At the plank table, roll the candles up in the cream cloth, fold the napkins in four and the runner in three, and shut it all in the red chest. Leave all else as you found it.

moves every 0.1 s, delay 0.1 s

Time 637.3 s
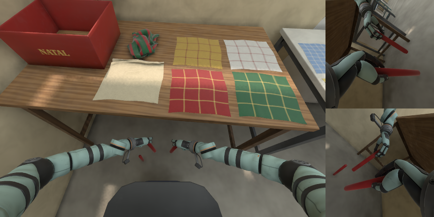C559 R521687302481596523411474536015t513524604i518551605m504554605e598604256 L478691309517594530407525473017t513477604i518448605m504448605e406605259 E500546

hold
Re499497506
hold
Re499497506
hold
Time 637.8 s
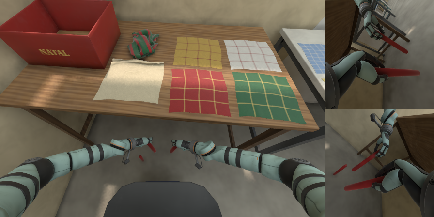C559 R521687302481596523410474536015t513524604i518551605m504554605e598603258 L478691309517594530407525473017t513477604i518448605m504448605e406605259 E500546

R499493498500501500500e501491515
R497481497500505499500e505476531
R496469495499509498500t499514496i500495498e506468536
R497461492498511496500t499515495i500495498m500491497
R497457491499513495500t500517494i500494498m500491496
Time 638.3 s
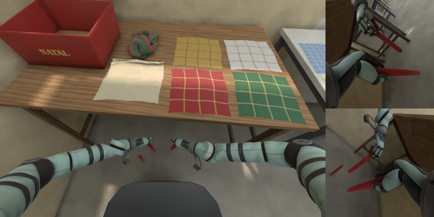C559 R520675300487596524415477547014t513525604i518550605m504554605e602591271 L478691309517594530407525473017t513477604i518448605m504448605e406605259 E500546

R496455491499513495500m500490496
R495455491498513495500t500518494i499494498m501489496e502484512
R495455492498513495500t500517494e499488511
R494454493499512495500e498494508
R493453495499511496500e495497506
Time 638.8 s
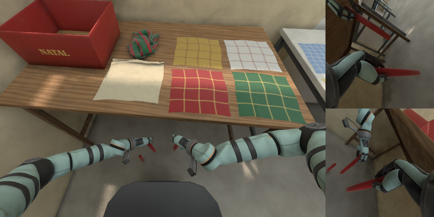C559 R518650296502597523427486567013t512526604i517549604m504555605e603583277 L478691309517594530407525473017t513477604i518448605m504448605e406605259 E500546

R491453496499511497500e491499507
R490452498500510498500e488500509 Lt503485496i499511497m500504499
R489451499500509500500e486500511
R488451500500508500500e482501512
R488451501501508500500e477502514
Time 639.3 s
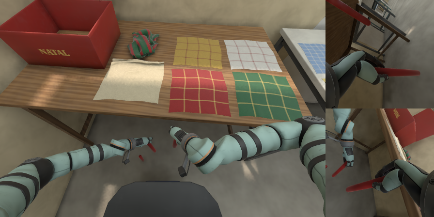C559 R513625295509597521440489579013t512526604i517549604m504555606e597582282 L478691309517594530407525473017t514477604i518447606m503449605e406605259 E500546

R488451500501509500500t501517494m500488494e473501516
R488451500500509500500e468498518
R487450500500508500500e465485524
R487451500500508500500e465463532
R487451500500508500500e467429538 Lt501485496
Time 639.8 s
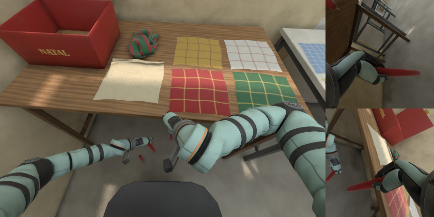C559 R507598296511597520454488588013t512526604i517549604m504555605e581574294 L478691309517594530407525473017t514477604i518447606m503449605e406605259 E500546

R488451500500508500500e472404532
R488449500499509500500e474398517
R488449499499510500500e478409503
R488450500499509500500
R487454505499508501500
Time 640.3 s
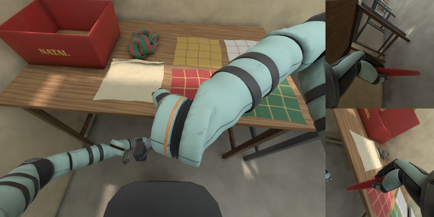C559 R501572297515597518469488594013t512526604i517549604m504555605e567525302 L478691309517594530407525473017t514477604i518447606m503449605e406605259 E500546

R485465517499508504500t500513496i500498499m500490496
R483477528500506506500t500512497i500499500e498507502
R484490534500505507500t501514496i500497499e499527507
R485499537500504508500t501516495i500496499m501489496e499537508
R484503538500503509500t501518494i500494498e498541507
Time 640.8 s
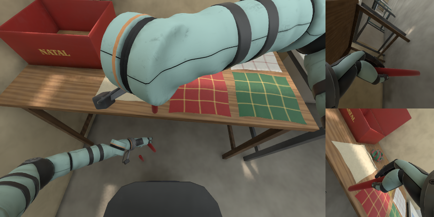C559 R492562312507599514481487597013t513526604i517549605m503554605e565527303 L478691309517594530407525473017t514477604i518447606m503449605e407605259 E500546

R484504538501503509500t500517494m501488495e495540505 Lt500486496
R485505537501504509500e493537503
R485506537501504509500e491534502
R484505537501503508500
R484505537501503508500
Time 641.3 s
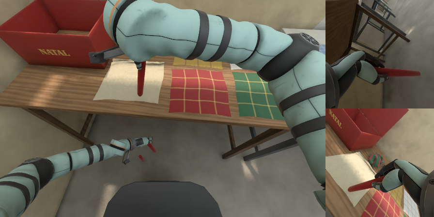C559 R482565334493599513490486599013t513526604i518549605m503555605e560544304 L478691309517594530407525473017t513477604i518447606m503448605e406605259 E500546

R484505537501504509500
R484506537501504509500
R484506537501503509500
R484507536501503509500
R484507536501504508500
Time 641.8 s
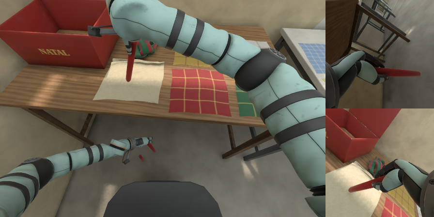C559 R472568355479597513499487599013t513526604i518549605m503554605e550549303 L478691309517594530407525473017t513477604i518447606m503448605e406605259 E500546

R483507536501504509500
R483507536501503509500
R485507532502503508500
R489505524502503506500
R494503515501502504500
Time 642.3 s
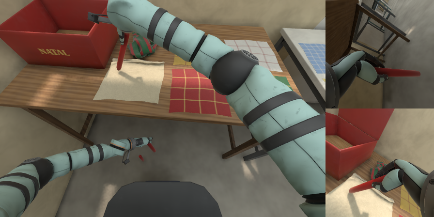C559 R463572373467593514507488599013t513526604i518549605m503554605e536547300 L479691309517594530407525473017t513477604i518447606m503448605e406605259 E500546

R498501505
hold
Rt498512496i500498500m501489496
Rm501490496
R501498499501500500500t498511496
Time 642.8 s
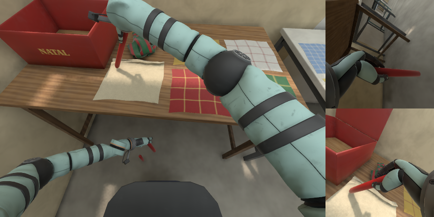C559 R462573375465592515508487599013t513526604i518549605m503555605e534547300 L479691309517594530407525473017t513477604i518447606m503448605e406605259 E500546

hold
R498499498499499501500
R495499499498498502500
R493498499498498503500
R492499498498498503500
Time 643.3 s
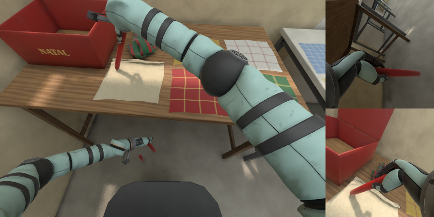C559 R459573376463592512506489599014t512525604i518549605m503555605e531546298 L479691309517594530407525473017t513477604i518447606m503448605e406605259 E500546

R495500498499498502500
R500502499
R508504498500500504500
R515505497501500510500
R519507497501500513500t501514495i499497498m500489495
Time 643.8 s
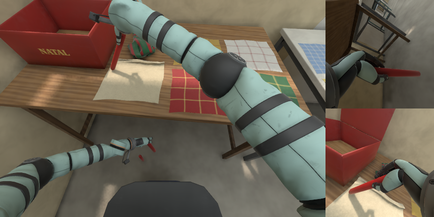C559 R460576376455588511506490599014t512525604i518549605m503555605e537551300 L479691309517594530407525473017t513477604i518447606m503448605e407605259 E500546

R520508497501500513500t501516495i499496498e535521506
R518508497501500513500t501518494i499495498m501488495
R517509496501499513500
R517510497501499512500t500516495i500497499
R517510497501500512500i500496499
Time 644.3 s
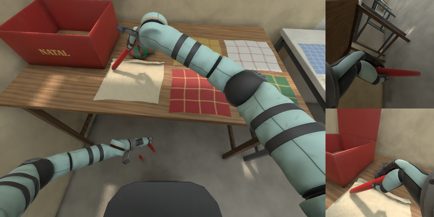C559 R469581375435575513508489599013t512526604i517549605m504554605e554564301 L478691309517594530407525473017t513477604i518447606m503448605e406605259 E500546

R515511497501500513500t500512497i500499500m500490496
R515512498501500513500
R514513498501500513500t500512496
R513512497501500513500
R509508498501500508500t500513496i500498499
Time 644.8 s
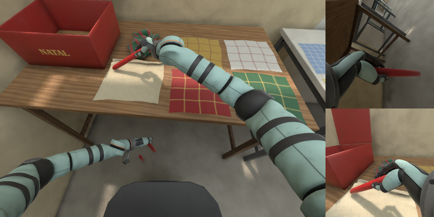C559 R476588374419557515511490599013t512525604i518549605m503554605e565577296 L478691309517594530407525473017t513477604i518447606m503448605e406605259 E500546

hold
R501499499500500501500t500514496i500497499m501489496
hold
Rt500513496i500498499m501491496
R503504498t500511497i500499500m501492497
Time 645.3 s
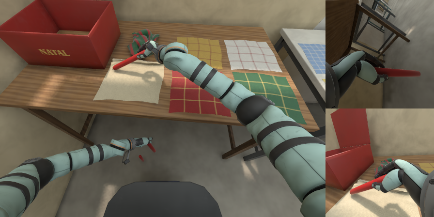C559 R477589374417554515511489599013t512526604i518549605m503554605e565578295 L478691309517594530407525473017t513477604i518447606m503448605e406605259 E500546

R507510497499499501500t500510497
R509513498t500509497i499500500
R508513498m500492497
R507513498t500508498
R506513498t500507498
